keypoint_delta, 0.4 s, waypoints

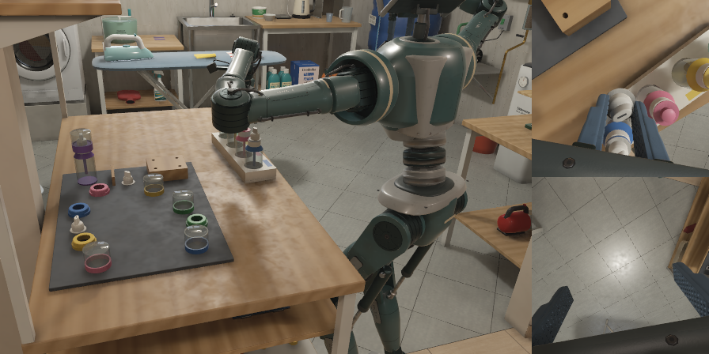R 499 289 1797, 0 100 0, -72 0 -69, 110. L -86 463 1328, -20 97 10, 45 0 89, 26. Base. Camera 639, 2 44 90, 100 -3 0

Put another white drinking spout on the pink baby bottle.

R500500500 L556481551496499493504500509 B500500500
